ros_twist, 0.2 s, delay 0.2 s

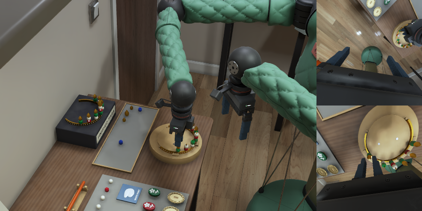R 696 9 895, 0 0 -100, -59 -81 0, 19. L 608 207 1120, 0 0 -100, 0 -100 0, 110. Base. Camera 1145 1067 1948, -26 -74 -62, -95 31 3

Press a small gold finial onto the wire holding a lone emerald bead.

right_twist: {linear: {x: 0.000, y: -0.001, z: -0.014}, angular: {x: 0.00, y: 0.00, z: 0.00}}
right_gripper: {position: 0.000}
left_twist: {linear: {x: 0.000, y: 0.000, z: 0.000}, angular: {x: 0.00, y: 0.00, z: 0.00}}
left_gripper: {position: 0.110}
cmd_vel: {linear: {x: 0.000, y: 0.000}, angular: {z: 0.00}}
